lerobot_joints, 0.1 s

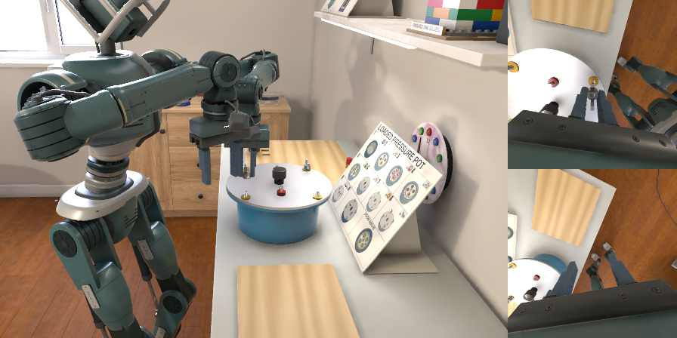R joints 103 46 -85 102 -77 102 88, 444 -202 294, 0 0 -100, -51 -86 0, 58. L joints 98 18 -93 100 -82 89 13, 412 13 208, 0 1 -100, -93 -36 0, 18. Torso joints 465. Base. Camera 787 -902 635, -33 86 -39, 93 37 1
{"right_j1.pos": 103.2, "right_j2.pos": 46.3, "right_j3.pos": -84.9, "right_j4.pos": 102.3, "right_j5.pos": -77.5, "right_j6.pos": 102.2, "right_j7.pos": 88.2, "right_grip.pos": 52, "left_j1.pos": 98.3, "left_j2.pos": 18.0, "left_j3.pos": -92.9, "left_j4.pos": 99.8, "left_j5.pos": -82.4, "left_j6.pos": 88.8, "left_j7.pos": 12.5, "left_grip.pos": 17, "t1.pos": 465.4, "forward.pos": 0.0, "left.pos": 0.0, "turn_left.pos": 0.0}

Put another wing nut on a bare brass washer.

{"right_j1.pos": 103.2, "right_j2.pos": 46.3, "right_j3.pos": -84.9, "right_j4.pos": 102.3, "right_j5.pos": -77.5, "right_j6.pos": 102.2, "right_j7.pos": 88.2, "right_grip.pos": 52, "left_j1.pos": 97.6, "left_j2.pos": 18.1, "left_j3.pos": -93.4, "left_j4.pos": 100.2, "left_j5.pos": -83.1, "left_j6.pos": 88.2, "left_j7.pos": 12.7, "left_grip.pos": 0, "t1.pos": 465.4, "forward.pos": -0.1, "left.pos": 0.0, "turn_left.pos": 0.0}
